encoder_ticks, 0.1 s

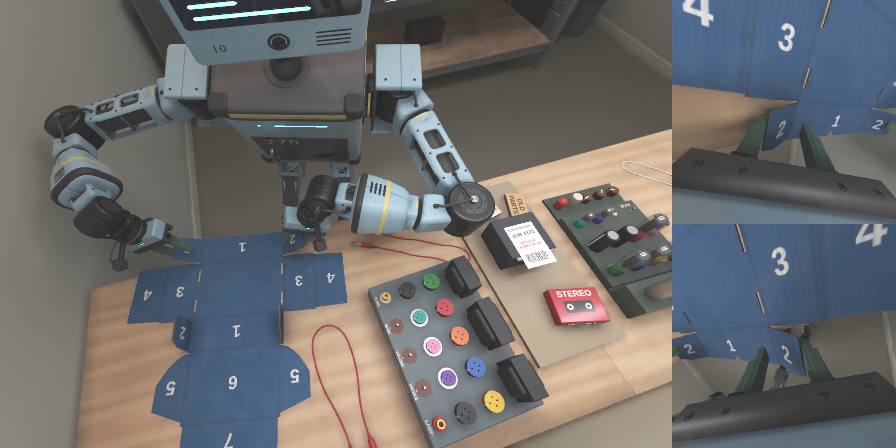R joints 92 77 -69 118 105 -77 29, 404 -308 42, -7 42 -91, 13 -90 -42, 45. L joints 107 30 -87 129 75 -70 108, 360 -2 45, 6 -41 -91, 13 -90 42, 46. Torso joints 399. Base. Camera 744 155 795, -50 -6 -86, -6 100 -3
3097,2920,1265,3388,3245,1171,2381,45,3268,2388,1055,3514,2896,1251,3272,46,399,0,0,2048

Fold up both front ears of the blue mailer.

3115,2907,1278,3410,3250,1153,2423,30,3286,2357,1073,3496,2919,1236,3284,30,399,0,0,2048
